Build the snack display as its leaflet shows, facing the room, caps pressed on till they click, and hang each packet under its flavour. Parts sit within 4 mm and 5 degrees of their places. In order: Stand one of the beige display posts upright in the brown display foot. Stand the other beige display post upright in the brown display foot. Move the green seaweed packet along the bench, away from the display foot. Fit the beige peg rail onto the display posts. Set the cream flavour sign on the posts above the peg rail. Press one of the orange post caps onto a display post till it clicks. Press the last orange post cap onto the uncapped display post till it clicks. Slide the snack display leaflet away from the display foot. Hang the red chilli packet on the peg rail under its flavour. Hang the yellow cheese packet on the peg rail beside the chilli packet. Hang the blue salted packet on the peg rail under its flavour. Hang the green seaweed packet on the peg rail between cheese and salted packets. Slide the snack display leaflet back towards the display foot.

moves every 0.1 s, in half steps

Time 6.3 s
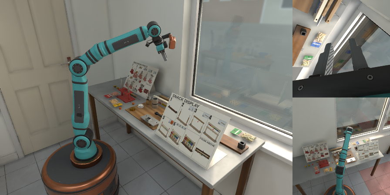C525 R534587591537589526508470595029

R564632507507536526500
R561632507507534527500
R560636508505534530500
R560636508505534530500
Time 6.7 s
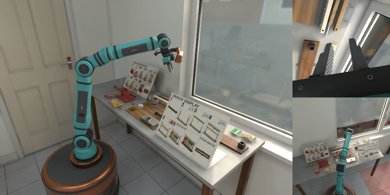C525 R544609592527593523530469590029

R559636509503534530500
R559634508500534530500
R558634507500534530500
R557636506498534530500
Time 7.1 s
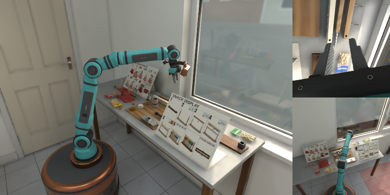C525 R554630593515597520552475582029

R555636507498532532500
R556636508497532531500
R556634508496532531500
R553634508494534531500
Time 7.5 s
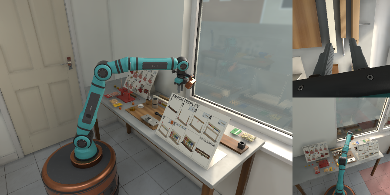C525 R563652594501599517569487571029

R551634508494534529500
R544632507493532527500
R527624508494522519500
R512614507
